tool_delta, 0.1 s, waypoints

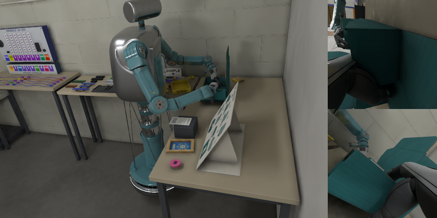R 245 726 1472, 28 83 47, 44 -55 71, 96, tips 15 -9 124, 21 103 125, 4 103 126. L 344 795 1769, 63 73 -26, 33 4 94, 1, tips 14 -34 125, 20 -47 125, 4 -53 124. Base. Camera 811, -6 47 88, 99 12 0

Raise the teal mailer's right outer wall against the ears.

R499501503498500501500t500500500i500499500m500500499 L511499511502496500499t502488497i500502499m500500500 B500500500
